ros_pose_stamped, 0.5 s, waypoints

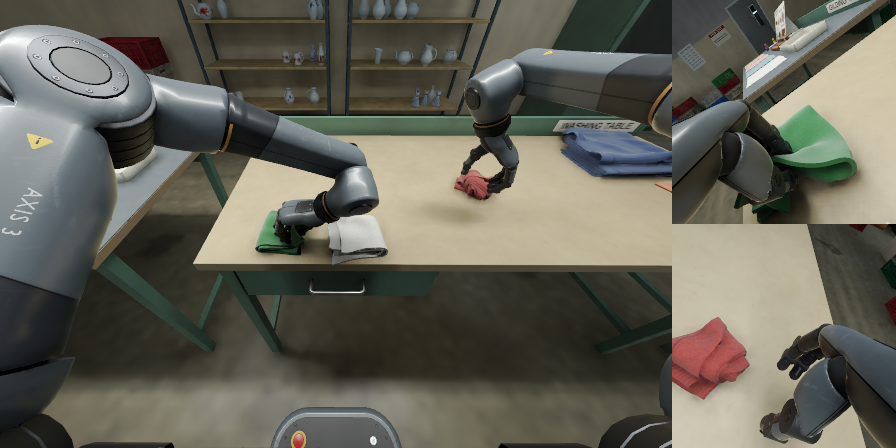R 636 -376 910, 24 10 -96, -44 -88 -20, 55, tips 17 11 124, 27 82 125, 6 82 125, -16 82 121. L 516 106 825, 12 24 -96, -10 -96 -26, 6, tips 16 -34 123, 24 -55 125, 6 -58 124, -13 -53 121. Base. Head 0 45. Camera 130 0 1238, 71 0 -71, 0 -100 0
right_pose: {position: {x: 0.6362, y: -0.3764, z: 0.9103}, orientation: {x: -0.963, y: 0.235, z: -0.108, w: 0.078}}
right_gripper: {position: 0.0545}
right_thumb: {thumb_x: 0.0170, thumb_y: 0.0112, thumb_z: 0.1236}
right_index: {index_x: 0.0268, index_y: 0.0824, index_z: 0.1247}
right_middle: {middle_x: 0.0056, middle_y: 0.0820, middle_z: 0.1245}
right_ring: {ring_x: -0.0157, ring_y: 0.0822, ring_z: 0.1211}
left_pose: {position: {x: 0.5155, y: 0.1063, z: 0.8253}, orientation: {x: -0.989, y: 0.058, z: -0.053, w: 0.126}}
left_gripper: {position: 0.0061}
left_thumb: {thumb_x: 0.0163, thumb_y: -0.0337, thumb_z: 0.1230}
left_index: {index_x: 0.0242, index_y: -0.0549, index_z: 0.1251}
left_middle: {middle_x: 0.0056, middle_y: -0.0577, middle_z: 0.1244}
left_ring: {ring_x: -0.0131, ring_y: -0.0533, ring_z: 0.1214}
base: {forward: 0.0000, left: 0.0000, turn_left: 0.000}
head: {pan: 0.002, tilt: 0.787}

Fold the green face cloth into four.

right_pose: {position: {x: 0.6370, y: -0.3762, z: 0.9097}, orientation: {x: -0.963, y: 0.235, z: -0.107, w: 0.078}}
right_thumb: {thumb_x: 0.0167, thumb_y: 0.0108, thumb_z: 0.1238}
right_index: {index_x: 0.0265, index_y: 0.0832, index_z: 0.1243}
right_middle: {middle_x: 0.0056, middle_y: 0.0819, middle_z: 0.1246}
right_ring: {ring_x: -0.0159, ring_y: 0.0817, ring_z: 0.1210}
left_pose: {position: {x: 0.5158, y: 0.1065, z: 0.8210}, orientation: {x: -0.989, y: 0.058, z: -0.052, w: 0.125}}
left_gripper: {position: 0.0002}
left_thumb: {thumb_x: 0.0214, thumb_y: -0.0690, thumb_z: 0.1060}
left_index: {index_x: 0.0222, index_y: -0.0310, index_z: 0.1142}
left_middle: {middle_x: 0.0056, middle_y: -0.0455, middle_z: 0.1194}
left_ring: {ring_x: -0.0122, ring_y: -0.0472, ring_z: 0.1187}
